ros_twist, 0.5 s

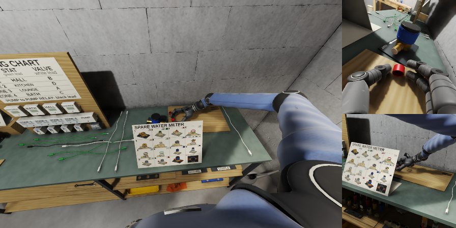R 795 -243 38, 8 86 -50, 97 5 24, 37, tips 0 -31 177, 15 29 178, -15 29 178. Base. Head -16 46. Camera 134 -32 826, 66 -19 -72, -28 -96 0

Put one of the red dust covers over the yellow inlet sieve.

twist: {linear: {x: 0.001, y: 0.017, z: 0.015}, angular: {x: -1.17, y: 0.10, z: 0.01}}
gripper: {position: 0.037}
thumb: {thumb_x: 0.000, thumb_y: 0.000, thumb_z: 0.000}
index: {index_x: 0.000, index_y: 0.000, index_z: 0.000}
middle: {middle_x: 0.000, middle_y: 0.000, middle_z: 0.000}
cmd_vel: {linear: {x: 0.000, y: 0.000}, angular: {z: 0.000}}
head: {pan: 0.00, tilt: 0.00}
